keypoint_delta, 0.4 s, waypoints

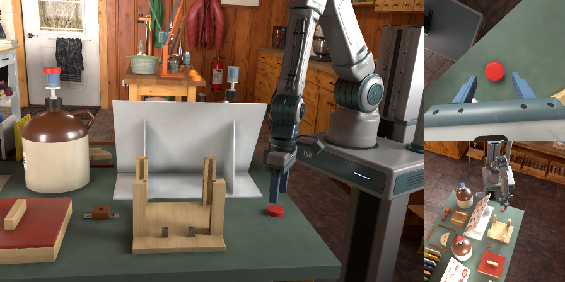R 195 428 980, 0 100 0, -44 0 -90, 66. Base. Camera 487, 2 29 96, 100 -5 0

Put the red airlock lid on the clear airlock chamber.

R499543502499501499499500499
